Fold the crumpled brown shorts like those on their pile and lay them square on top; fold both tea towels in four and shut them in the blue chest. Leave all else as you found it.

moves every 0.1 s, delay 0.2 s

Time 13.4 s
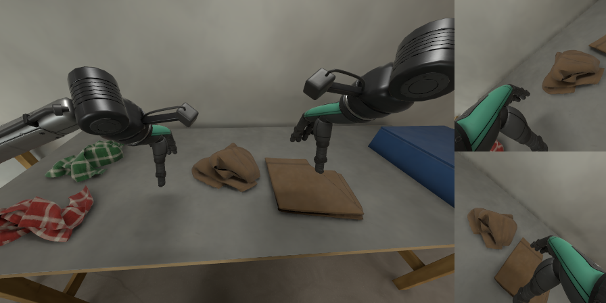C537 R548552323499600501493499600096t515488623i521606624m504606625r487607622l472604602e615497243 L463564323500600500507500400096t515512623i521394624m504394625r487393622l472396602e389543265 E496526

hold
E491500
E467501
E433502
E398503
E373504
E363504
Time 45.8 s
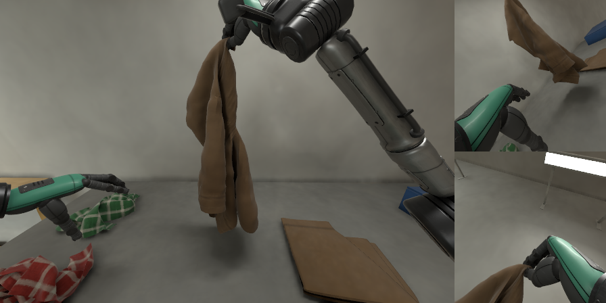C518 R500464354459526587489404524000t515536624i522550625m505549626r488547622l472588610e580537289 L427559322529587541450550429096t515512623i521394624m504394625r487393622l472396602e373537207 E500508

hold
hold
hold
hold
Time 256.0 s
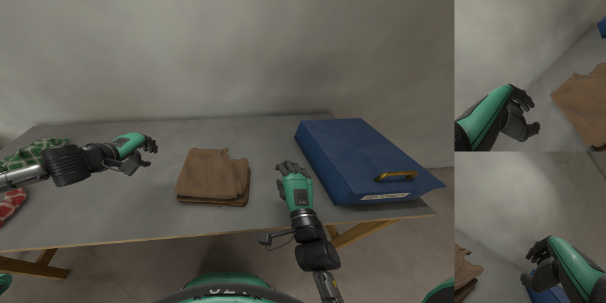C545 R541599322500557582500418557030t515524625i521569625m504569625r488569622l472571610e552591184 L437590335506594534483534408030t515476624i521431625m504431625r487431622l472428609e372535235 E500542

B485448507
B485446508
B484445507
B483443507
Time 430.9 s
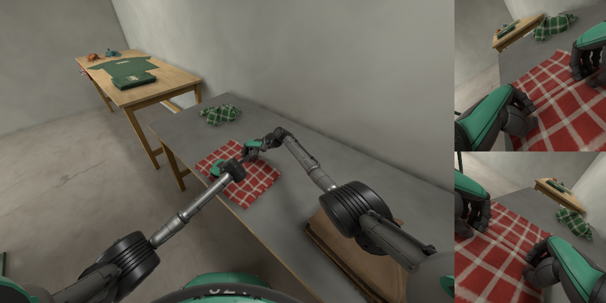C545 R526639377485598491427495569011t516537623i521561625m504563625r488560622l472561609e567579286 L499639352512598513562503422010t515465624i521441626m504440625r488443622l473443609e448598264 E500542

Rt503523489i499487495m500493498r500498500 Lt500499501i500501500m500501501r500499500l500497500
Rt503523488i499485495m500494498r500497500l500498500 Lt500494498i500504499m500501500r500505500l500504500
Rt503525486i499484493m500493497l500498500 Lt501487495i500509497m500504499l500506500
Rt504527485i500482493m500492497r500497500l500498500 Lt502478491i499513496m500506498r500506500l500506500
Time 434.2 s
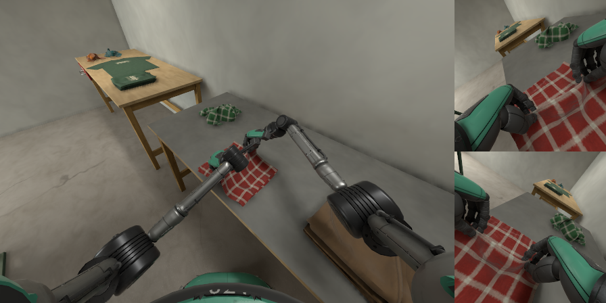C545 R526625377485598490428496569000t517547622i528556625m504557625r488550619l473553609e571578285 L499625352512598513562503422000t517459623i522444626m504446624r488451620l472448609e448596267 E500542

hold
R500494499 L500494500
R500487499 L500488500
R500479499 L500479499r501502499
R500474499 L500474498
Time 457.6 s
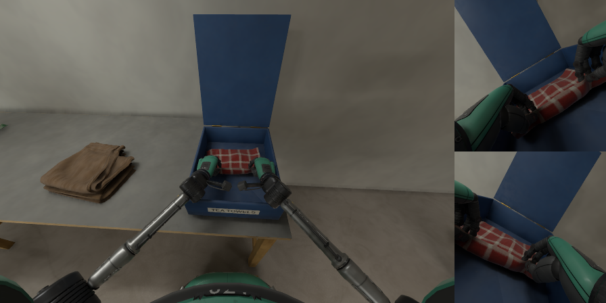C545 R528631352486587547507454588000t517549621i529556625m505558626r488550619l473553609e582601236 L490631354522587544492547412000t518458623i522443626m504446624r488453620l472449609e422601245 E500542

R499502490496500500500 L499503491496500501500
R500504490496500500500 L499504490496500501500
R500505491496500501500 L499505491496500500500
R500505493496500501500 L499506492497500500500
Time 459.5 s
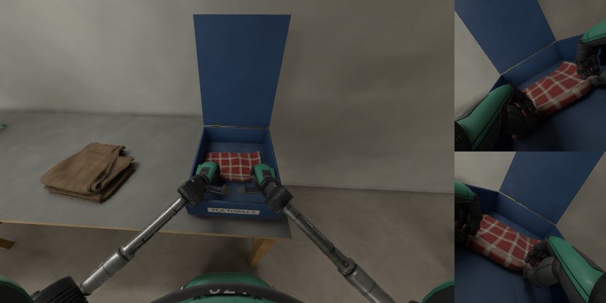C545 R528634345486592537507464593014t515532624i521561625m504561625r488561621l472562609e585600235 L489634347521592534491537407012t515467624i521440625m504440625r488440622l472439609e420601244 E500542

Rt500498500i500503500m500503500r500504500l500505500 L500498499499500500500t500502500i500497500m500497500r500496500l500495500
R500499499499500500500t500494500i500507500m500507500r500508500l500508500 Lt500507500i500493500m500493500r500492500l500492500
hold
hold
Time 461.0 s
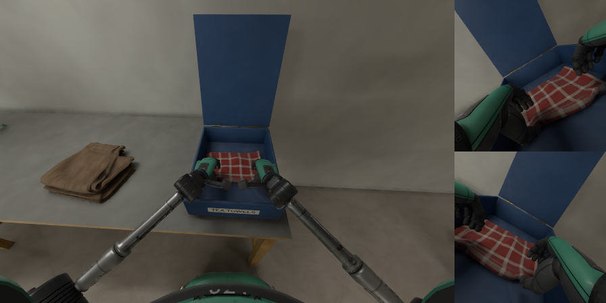C545 R528623343486593535507466594040t515520624i521575625m504574625r488575622l472576609e587599237 L489623345521593532491534406040t514480624i521426625m504426625r488425621l472424609e416599247 E500542

R504465498499498499500 L496464499499502501500
R507466497499496498500 L493465498499503502500
R511467496499495497500 L489466498500504503500
R516469496499494497500 L484469498500504503500
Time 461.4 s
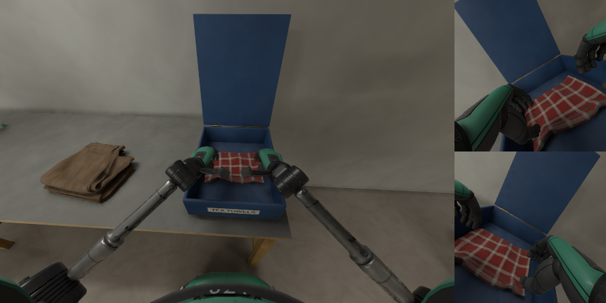C545 R529609342486593533506467594040t515519624i521575625m504574625r488575622l472576609e591596242 L488609345520593530489533406040t514480624i521426625m504426625r488425621l472424609e414596251 E500542

R519471495499494497500 L481471498500504503500
R522473495499494497500 L477473498500504503500
R524475495500494497500 L475475498500504503500
R526477495500494497500e528477495 L474478498499504503500
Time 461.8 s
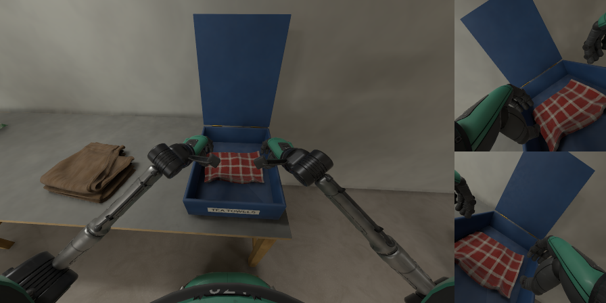C545 R536596340487594531497468595040t515519624i521575625m504574625r488575622l472576609e599590244 L481597344518594529483532407040t514480624i521426625m504426625r488425621l472424609e407591254 E500542

R526480494499495497500e527476493 L474479498499504503500
R522484495499496498500 L477483498500503502500
R516489496500497499500 L483488498500502501500
R509494498500498499500 L491495499500501501500
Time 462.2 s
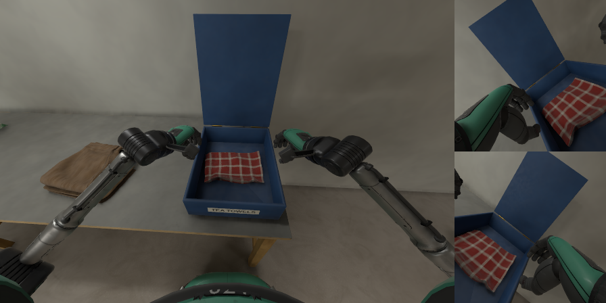C545 R546588338488595530488469594040t515519624i521575625m504574625r488575622l472576609e609581241 L470588343516595528476531408040t514480624i521426625m504426625r488425621l472424609e399585254 E500542

L496498500
hold
hold
hold
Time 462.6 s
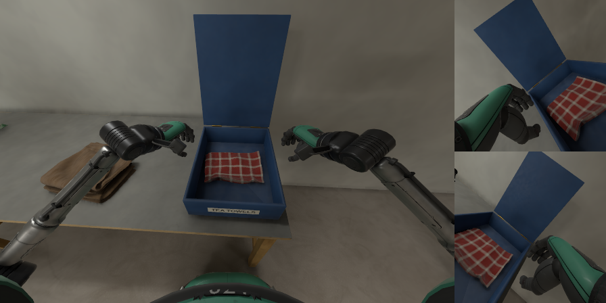C545 R550585337489595529486469594040t515519624i521575625m504574625r488575622l472576609e611579240 L467586342515595528475531408040t514480624i521426625m504426625r488425621l472424609e397584253 E500542

hold
hold
B500502500
B500505500
B500508500
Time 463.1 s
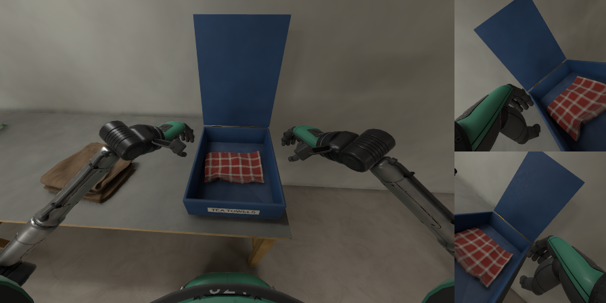C545 R550585337489595529486469594040t515519624i521575625m504574625r488575622l472576609e611579240 L467586342515595528475531408040t514480624i521426625m504426625r488425621l472424609e397584253 E500542

B500511499
B500514499
B501517499
B501519500
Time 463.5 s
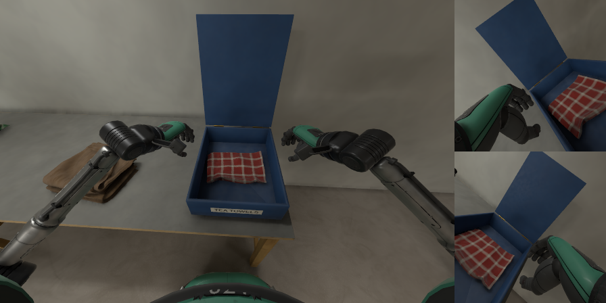C545 R550585337489595529486469594040t515519624i521575625m504574625r488575622l472576609e611579240 L467586342515595528475531408040t514480624i521426625m504426625r488425621l472424609e397584253 E500542

B501522500
B500524500
B501527499
B501530499
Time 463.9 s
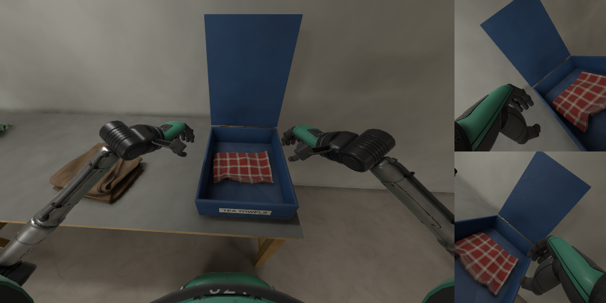C545 R549586337489595529486469594040t515519624i521575625m504574625r488575622l472576609e611579240 L467586342515595528475531408040t514480624i521426625m504426625r488425621l472424609e397584253 E500542

B501533499
B501535499
B501537499
B501540499
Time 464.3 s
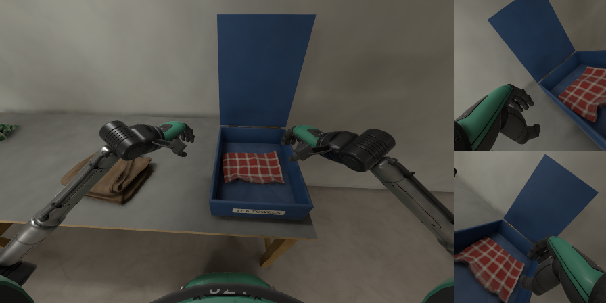C545 R550585337489595529486469594040t515519624i521575625m504574625r488575622l472576609e611579240 L467586342515595528475531408040t514480624i521426625m504426625r488425621l472424609e397584253 E500542

B501542499
B501544499
B501546499
B501549498
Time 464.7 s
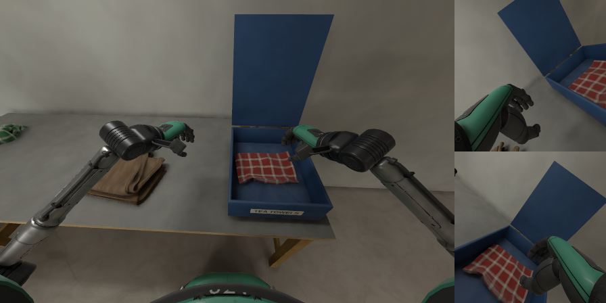C545 R550585337489595529486469594040t515519624i521575625m504574625r488575622l472576609e611579240 L467586342515595528475531408040t514480624i521426625m504426625r488425621l472424609e397584253 E500542

B502551498
B502553499
B502554499
B502556498
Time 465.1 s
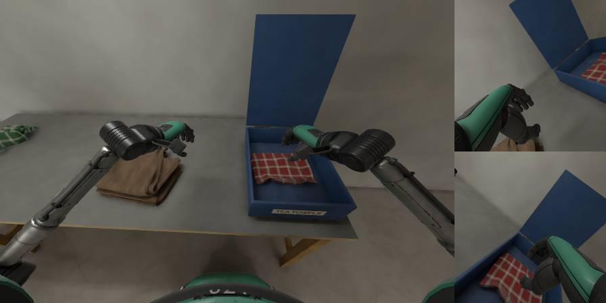C545 R550585337489595529486469594040t515519624i521575625m504574625r488575622l472576609e611579240 L467586342515595528475531408040t514480624i521426625m504426625r488425621l472424609e397584253 E500542

B502558498
B501560499
B501561499
B502563498
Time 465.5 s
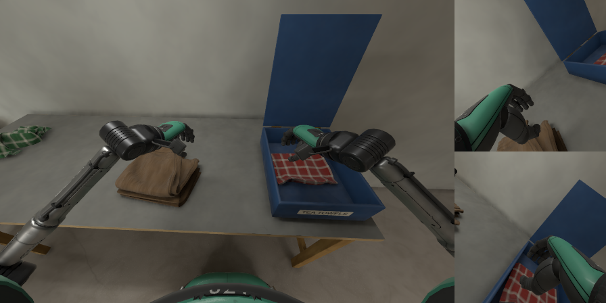C545 R549585337489595529486469594040t515519624i521575625m504574625r488575622l472576609e611579240 L467586342515595528475531408040t514480624i521426625m504426625r488425621l472424609e397584253 E500542

B502564498
B502565498
B502566498
B502567498
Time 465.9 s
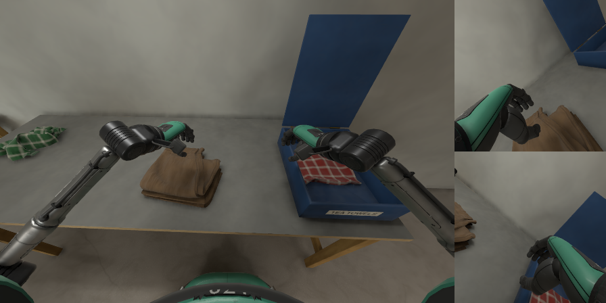C545 R550585337489595529486469594040t515519624i521575625m504574625r488575622l472576609e611579240 L467586342515595528475531408040t514480624i521426625m504426625r488425621l472424609e397584253 E500542

B502568498
B502569499
B502570498
B502570498
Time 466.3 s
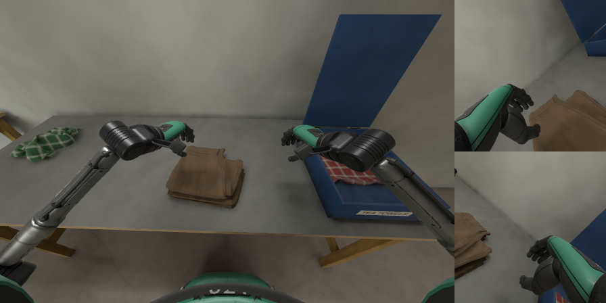C545 R550585337489595529486469594040t515519624i521575625m504574625r488575622l472576609e611579240 L467586342515595528475531408040t514480624i521426625m504426625r488425621l472424609e397584253 E500542

B502571498
B502571498
B502571498
B502571498
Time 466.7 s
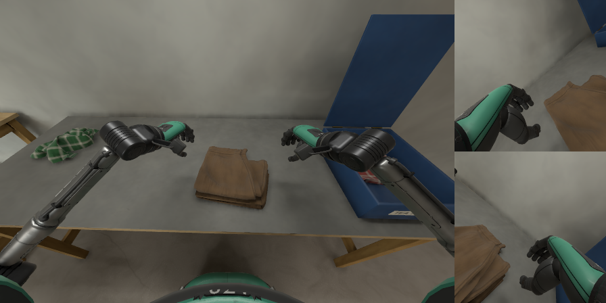C545 R550585337489595529486469594040t515519624i521575625m504574625r488575622l472576609e611579240 L467586342515595528475531408040t514480624i521426625m504426625r488425621l472424609e397584253 E500542

B502572499
B502572498
B502571498
B502571498
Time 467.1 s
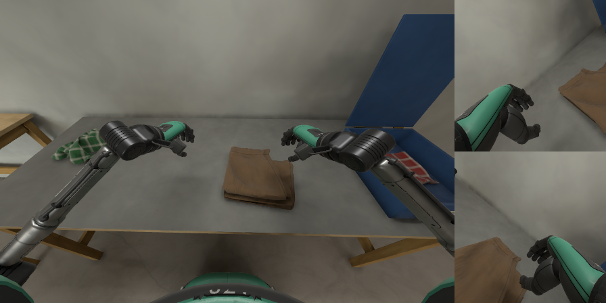C545 R550585337489595529486469594040t515519624i521575625m504574625r488575622l472576609e611579240 L467586342515595528475531408040t514480624i521426625m504426625r488425621l472424609e397584253 E500542

B502570498
B502570498
B502569498
B502569498
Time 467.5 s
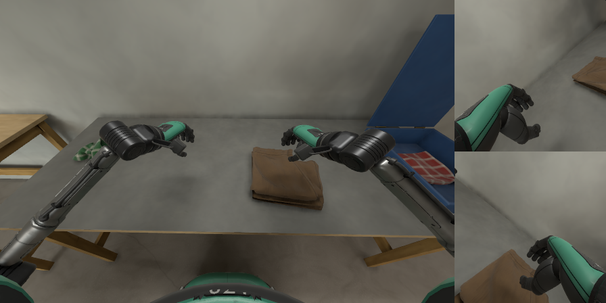C545 R550585337489595529486469594040t515519624i521575625m504574625r488575622l472576609e611579240 L467586342515595528475531408040t514480624i521426625m504426625r488425621l472424609e397584253 E500542

B502567498
B502566498
B502565499
B502565499
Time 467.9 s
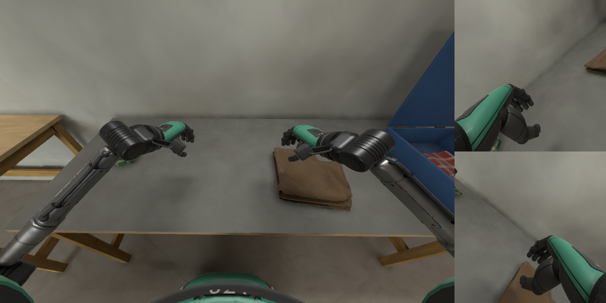C545 R550585337489595529486469594040t515519624i521575625m504574625r488575622l472576609e612579240 L467586342515595528475531408040t514480624i521426625m504426625r488425621l472424609e397584253 E500542

B502563498
B502562498
B502560498
B502558499
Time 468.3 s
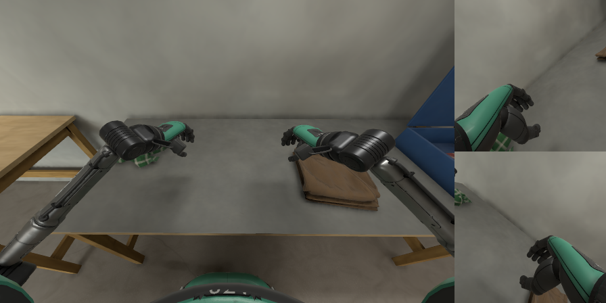C545 R550585337489595529486469594040t515519624i521575625m504574625r488575622l472576609e612579240 L467586342515595528475531408040t514480624i521426625m504426625r488425621l472424609e397584253 E500542

B501556498
B501555499
B501554499
B502552499
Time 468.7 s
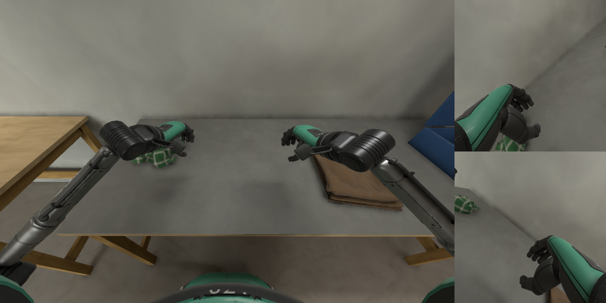C545 R550585337489595529486469594040t515519624i521575625m504574625r488575622l472576609e611579240 L467586342515595528475531408040t514480624i521426625m504426625r488425621l472424609e397584253 E500542

B502549498
B502547498
B501545499
B501543499
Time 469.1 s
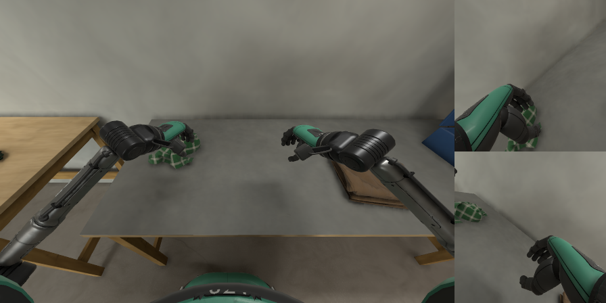C545 R550585337489595529486469594040t515519624i521575625m504574625r488575622l472576609e612579240 L467586342515595528475531408040t514480624i521426625m504426625r488425621l472424609e397584253 E500542

B501540499
B501538499
B501535499
B501533499
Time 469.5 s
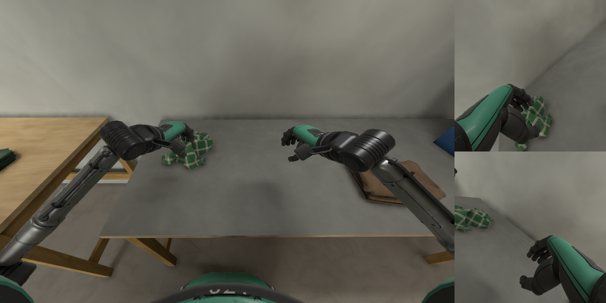C545 R550585337489595529486469594040t515519624i521575625m504574625r488575622l472576609e612579240 L467586342515595528475531408040t514480624i521426625m504426625r488425621l472424609e397584253 E500542

B501530499
B501528499
B501525500
B500523500
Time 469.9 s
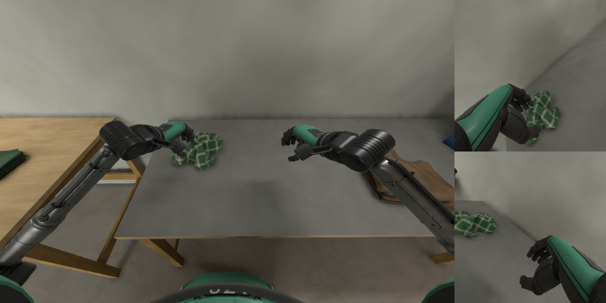C545 R550585337489595529486469594040t515519624i521575625m504574625r488575622l472576609e612579240 L467586342515595528475531408040t514480624i521426625m504426625r488425621l472424609e397584253 E500542

B500520500
B500517499
B501514499
B501512499
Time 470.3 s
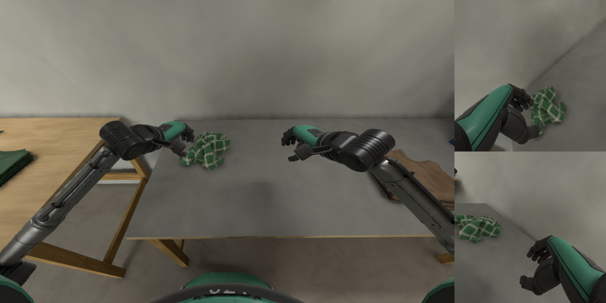C545 R550585337489595529486469594040t515519624i521575625m504574625r488575622l472576609e612579240 L467586342515595528475531408040t514480624i521426625m504426625r488425621l472424609e397584253 E500542

B501509500
B500506500
hold
hold
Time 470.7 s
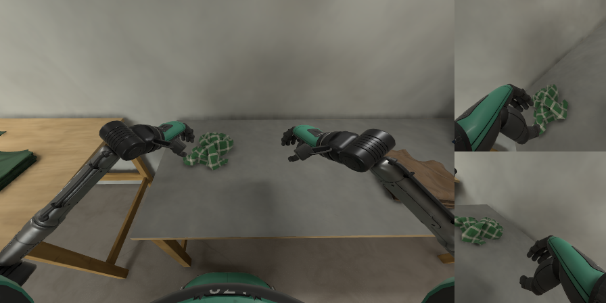C545 R550585337489595529486469594040t515519624i521575625m504574625r488575622l472576609e612579240 L467586342515595528475531408040t514480624i521426625m504426625r488425621l472424609e397584253 E500542

hold
hold
hold
hold
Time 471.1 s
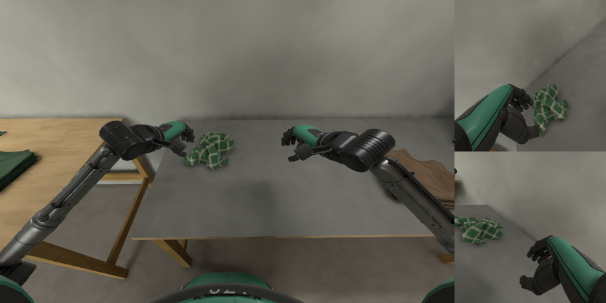C545 R550585337489595529486469594040t515519624i521575625m504574625r488575622l472576609e611579240 L467586342515595528475531408040t514480624i521426625m504426625r488425621l472424609e397584253 E500542

hold
hold
hold
B503500501
B512500503
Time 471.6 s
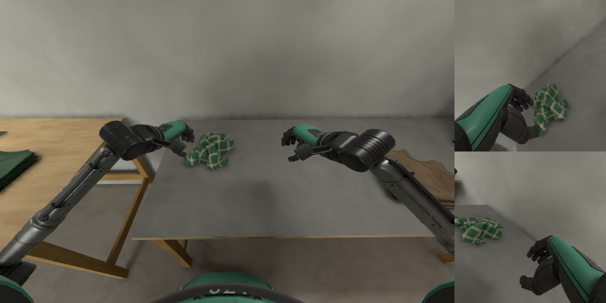C545 R550585337489595529486469594040t515519624i521575625m504574625r488575622l472576609e611579240 L467586342515595528475531408040t514480624i521426625m504426625r488425621l472424609e397584253 E500542

B522500506
B528501507
B528501507
B523500506
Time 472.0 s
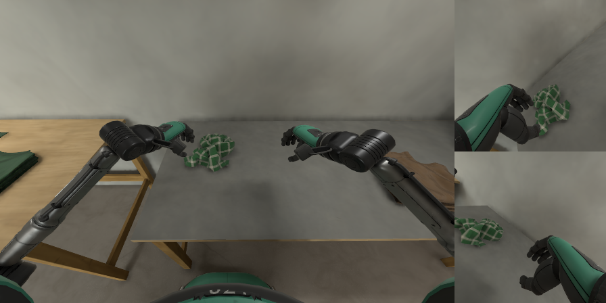C545 R550585337489595530486469594040t515519624i521575625m504574625r488575622l472576609e611579243 L467585343515595528475531408040t514480624i521426625m504426625r488425621l472424609e397584256 E500542

B512500504
hold
hold
hold
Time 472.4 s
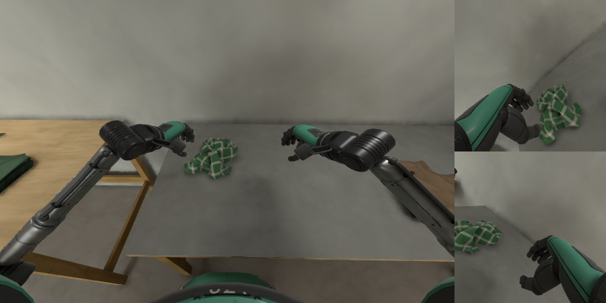C545 R550586337489595529486470594040t515519624i521575625m504574625r488575622l472576609e611579238 L467586342515595527475530408040t514480624i521426625m504426625r488425621l472424609e397584251 E500542

hold
hold
hold
hold
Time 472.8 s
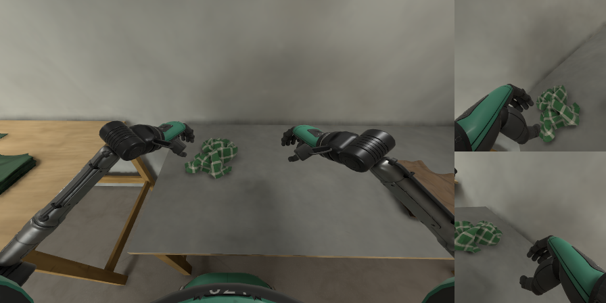C545 R550585337489595530486469594040t515519624i521575625m504574625r488575622l472576609e611579241 L467586342515595528475531408040t514480624i521426625m504426625r488425621l472424609e397584253 E500542

hold
hold
hold
R495502504499497499500t500505500i500496500m500496500r500495500l500496500 L497503503499503501500t501496500i500504500m500504500r500504500l500505500
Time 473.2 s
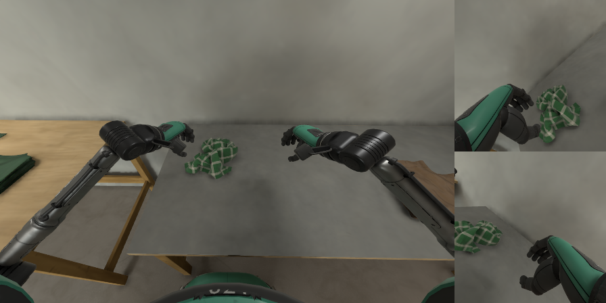C545 R550585337489595530486469594040t515519624i521575625m504574625r488575622l472576609e611579241 L467586342515595528475531408040t514480624i521426625m504426625r488425621l472424609e397584253 E500542

R489505506499493499500t500506500m500495500 L494505505499506502500t501495500m500505500r500505500
R483508510498488498500i500496500m500495500r500495500l500496500 L489508507498509502500i500504500
R478512512498485497500t500501500i501500500m500499500l500497500 L487511509498511503500t500499500i500499500m500499500r500503500
R476513514497483497500t501508498i500496499m500498499 L486513511497512503500t501491498i500504499m500502499
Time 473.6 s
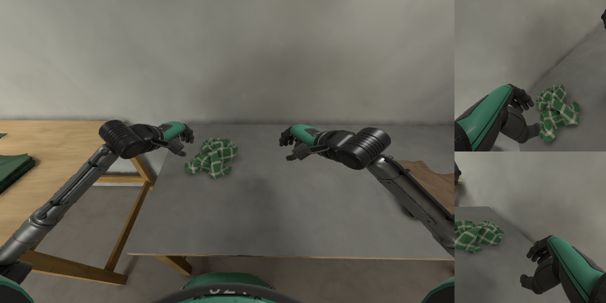C545 R547587339488595528479470593032t515524624i521571625m504571625r488570622l472573609e610579244 L465587343515595526469530410032t515477624i521429625m504429625r488429621l472428609e395582253 E500542

R476515514497483497500t500501500i500498500m500499500 L487515511497513503500t500500501i500501500m500502500
R477515514497482497500t500504499 L488515511497513503500t500494499i500503500m500502500
R477516514498483497500t501510498i500495500m500497500 L489515511498513503500t501485495i500508498m500505499
R477516514498483497500t500497500i500499500m500500501 L490516511498513503500t500499500i500500501m500500501
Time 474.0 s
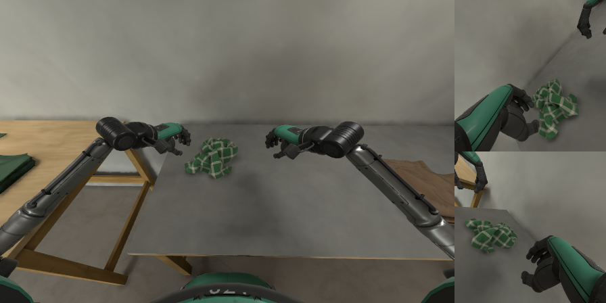C545 R537593344487597521457476587026t515528624i521569625m504569625r488569622l472571609e606580254 L460593347514597519453524415026t516473624i521431625m504431625r488431621l472429609e392578254 E500542

R478517513498483497500 L490517511498513504500t499507502i500498501
R478518512497483497500m500501500 L491517511497513504500m500498501
R478518512497483497500i500501500 L492518511497513503500i500499500
R479519513498483497500t500499501 L493519512498513503500t500502500
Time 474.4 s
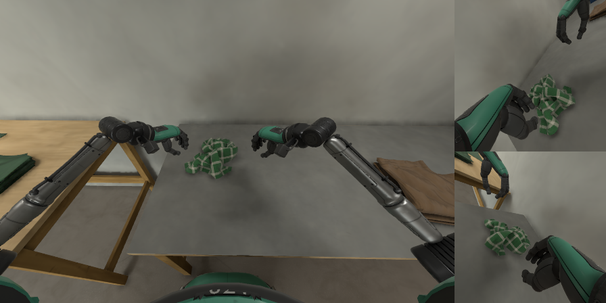C545 R528599349488598514436481574026t515527624i521567625m504568626r488569622l472571609e600581263 L456600352512598514437519425024t515471624i521432625m504432626r488431621l472429609e392576258 E500542

R479519513498483497500 L493520512498513504500
R479520512499483497500 L494520512498514503500
R479521511499483497500 L494522512498515503500
R480523510499483497500 L495523513499515503500
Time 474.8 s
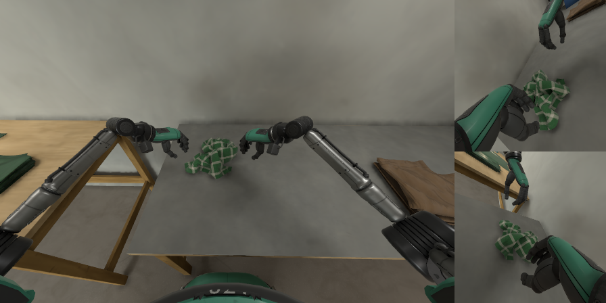C545 R519607354490599507419487557028t515525625i521568625m504568625r488569622l472571609e591581272 L453607357510599508423513437028t515475624i521432625m504432626r488431621l472429609e396576264 E500542

R481524511499482498500 L496524513499515503500
R481525511499482498500 L496524513499515503500
R482524510499483498500 L497525512498514503500
R485520508499486497500 L498520510499512502500
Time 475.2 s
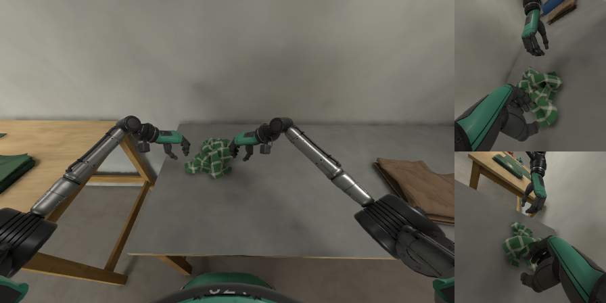C545 R511617358492600503407491535028t515525625i521568625m504568625r488569622l472571609e580580281 L451617362507600504411509455028t515475624i521432625m504432626r488431621l472429609e404576272 E500542

R489515506500490498500 L499515507499509502500
R494508503 L499507503
L500502501
R501499500500500500500
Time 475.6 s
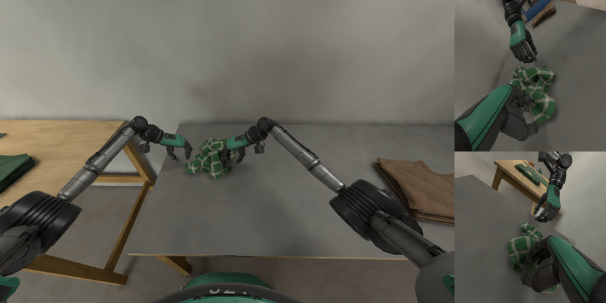C545 R506625361495600501402495518028t515525625i521568625m504568625r488569622l472571609e571577286 L450625365505600501405505469028t515475624i521432625m504432626r488431621l472429609e410575278 E500542

hold
hold
hold
hold
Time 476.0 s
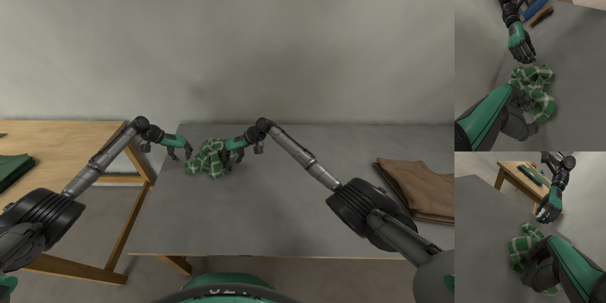C545 R506625362495600501402495518028t515525625i521568625m504568625r488569622l472571609e571577286 L450625366505600501405505469028t515475624i521432625m504432626r488431621l472429609e410575279 E500542

R499500500
hold
hold
hold
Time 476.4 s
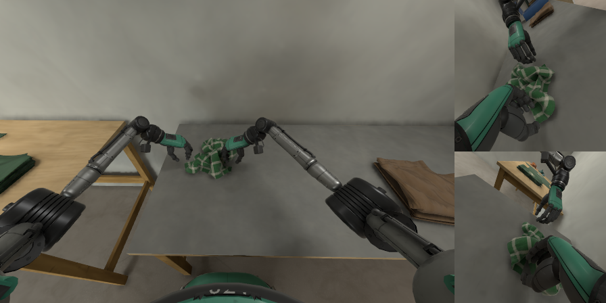C545 R505625362495600501402495518028t515525625i521568625m504568625r488569622l472571609e570577286 L450625366505600501405505469028t515475624i521432625m504432626r488431621l472429609e410575279 E500542

R498506503500502499500t500502499i500501500r500497500l500497500 L502506502t500499500i500501500m500501500r500501500l501502500
R496513506500505498500t500509498i500497500m500498500 L505513504500500501500
R495517507500506498500t500503500i500499500r500498500 L507517506499500502500
R496516507500506498500t500505499i500498500r500499500 L506516506499500503500
R497515504t501515496i500492498m500495499 L503514504500500502500
